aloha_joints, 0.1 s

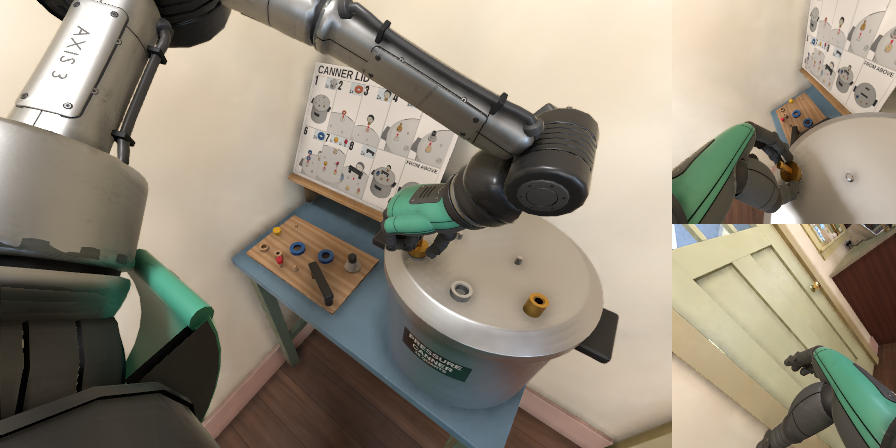R joints -35 0 41 140 31 -20 78, 365 -452 282, 96 22 -16, 23 -97 6, 96, tips 15 -12 123, 21 106 124, 4 106 125, -13 107 122, -28 104 102. L joints 133 28 -123 120 98 -99 171, 407 155 286, 14 0 -99, -2 -100 0, 23, tips 15 -27 125, 24 -67 126, 7 -65 126, -10 -40 66, -22 -39 59. Torso joints 249. Base. Head 38 38. Camera 120 53 607, 55 48 -68, 61 -79 -7
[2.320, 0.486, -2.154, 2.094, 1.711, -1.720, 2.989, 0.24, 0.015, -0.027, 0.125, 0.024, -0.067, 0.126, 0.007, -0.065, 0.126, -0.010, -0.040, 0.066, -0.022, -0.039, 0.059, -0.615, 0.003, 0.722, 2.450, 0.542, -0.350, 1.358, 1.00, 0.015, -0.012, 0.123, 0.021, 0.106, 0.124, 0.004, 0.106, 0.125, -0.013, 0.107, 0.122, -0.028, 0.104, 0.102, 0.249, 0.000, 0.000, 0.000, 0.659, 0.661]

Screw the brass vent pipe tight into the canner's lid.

[2.362, 0.536, -2.174, 2.190, 1.599, -1.658, 2.841, 0.07, 0.016, -0.039, 0.121, 0.023, -0.059, 0.124, 0.006, -0.060, 0.123, -0.010, -0.040, 0.064, -0.021, -0.039, 0.056, -0.616, 0.002, 0.723, 2.453, 0.543, -0.351, 1.359, 1.00, 0.015, -0.012, 0.123, 0.021, 0.106, 0.124, 0.004, 0.106, 0.125, -0.013, 0.107, 0.122, -0.028, 0.104, 0.102, 0.249, 0.000, 0.000, 0.000, 0.659, 0.661]
